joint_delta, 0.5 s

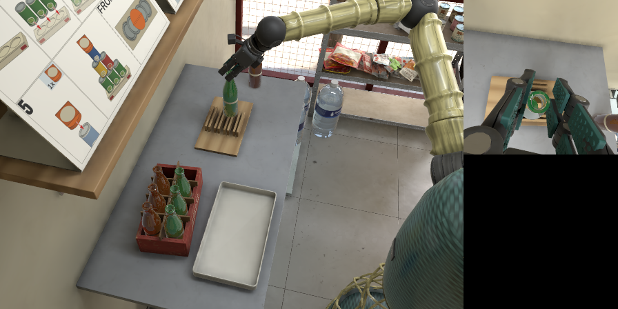R joints 143 58 49 106 -92 -65 52, 803 -402 279, 58 -8 -81, -14 -99 0, 27. Torso joints 528. Camera 468 631 1167, 19 -60 -77, -95 -30 0

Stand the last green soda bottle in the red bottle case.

R473401538497532525542474 T499
